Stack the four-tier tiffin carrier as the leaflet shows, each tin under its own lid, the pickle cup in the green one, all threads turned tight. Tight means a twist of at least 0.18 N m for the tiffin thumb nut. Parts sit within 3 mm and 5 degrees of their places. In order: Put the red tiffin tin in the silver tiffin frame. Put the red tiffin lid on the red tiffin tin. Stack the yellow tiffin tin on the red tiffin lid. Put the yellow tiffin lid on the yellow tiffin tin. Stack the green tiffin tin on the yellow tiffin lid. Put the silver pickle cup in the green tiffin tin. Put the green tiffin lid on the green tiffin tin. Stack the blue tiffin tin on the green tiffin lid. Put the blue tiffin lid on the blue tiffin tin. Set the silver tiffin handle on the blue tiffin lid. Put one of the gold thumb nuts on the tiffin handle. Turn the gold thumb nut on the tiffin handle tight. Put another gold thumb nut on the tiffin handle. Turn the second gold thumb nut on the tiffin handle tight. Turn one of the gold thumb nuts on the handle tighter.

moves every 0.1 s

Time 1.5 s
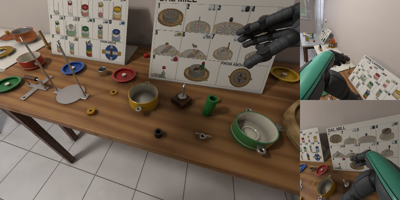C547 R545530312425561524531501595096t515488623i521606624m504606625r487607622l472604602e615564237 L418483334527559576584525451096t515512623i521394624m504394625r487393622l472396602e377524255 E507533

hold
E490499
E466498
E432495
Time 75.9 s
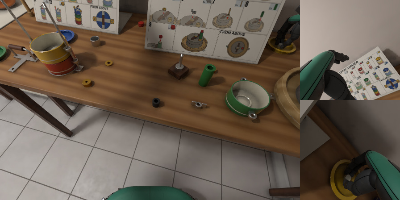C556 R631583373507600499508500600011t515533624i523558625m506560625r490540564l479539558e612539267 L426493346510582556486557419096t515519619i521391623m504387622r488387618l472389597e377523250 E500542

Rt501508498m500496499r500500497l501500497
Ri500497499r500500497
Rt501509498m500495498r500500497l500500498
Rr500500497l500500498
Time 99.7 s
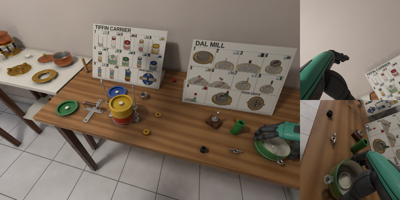C546 R615623310504600506424500564096t515489623i521606624m504604625r488604622l473599605e620506250 L426501364510582557486557419096t515519619i521391623m504387622r488387618l472389597e386539271 E500542

Rm500496500r500495500l500495502
Rt500498499m500495500r500495500
Rt500506502i500496501m500499500r500497500l499503499
Rt501516504i500493502m500498500
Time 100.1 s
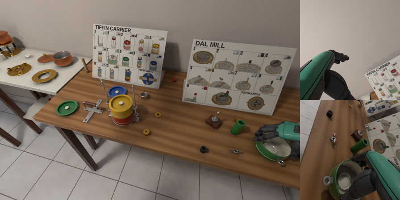C546 R615623310504600506423500564096t515487623i521604625m504601625r488599622l473595607e620506250 L426501364510582557486557419096t515519619i521391623m504387622r488387618l472389597e386539271 E500542

Rt501524505i500491503m500497501
R500501499
Rm500496500r500497500
Rt500518503i499491502m500494500r500495501
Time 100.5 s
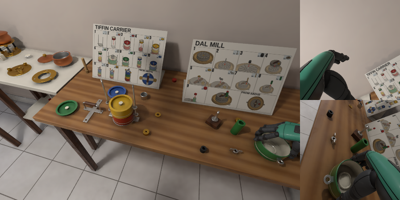C546 R615623310504600506423500564096t515492624i521604625m504603625r487600621l472598606e620506250 L426501364510582557486557419096t515519619i521391623m504387622r488387618l472389597e386539271 E500542

hold
hold
R499496500
R499491500
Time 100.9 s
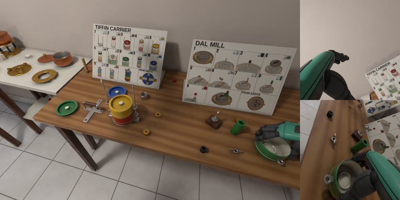C546 R615622310504600505424500564095t516492624i521602625m504602625r487600622l472598606e620506250 L426501364510582557486557419096t515519619i521391623m504387622r488387618l472389597e386539271 E500542

R500483501t498517503m501493501
R500476501
R499464501
R499455500
